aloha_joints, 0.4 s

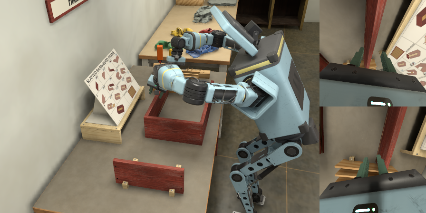R joints 123 22 -84 79 97 -84 -67, 588 -57 178, 4 25 -97, 82 54 18, 24. L joints 150 50 -118 101 -74 55 137, 588 230 206, 33 -31 -89, 94 8 32, 50. Torso joints 369. Base. Camera -57 1609 1117, 34 -76 -55, -92 -39 -3
[2.611, 0.870, -2.066, 1.757, -1.284, 0.965, 2.393, 0.45, 2.141, 0.386, -1.466, 1.382, 1.695, -1.464, -1.167, 0.22, 0.369, 0.000, 0.000, 0.000]

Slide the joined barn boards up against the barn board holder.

[2.603, 0.942, -2.021, 1.824, -1.315, 1.102, 2.113, 0.45, 2.144, 0.359, -1.477, 1.283, 1.671, -1.520, -1.527, 0.22, 0.368, 0.000, 0.000, 0.000]
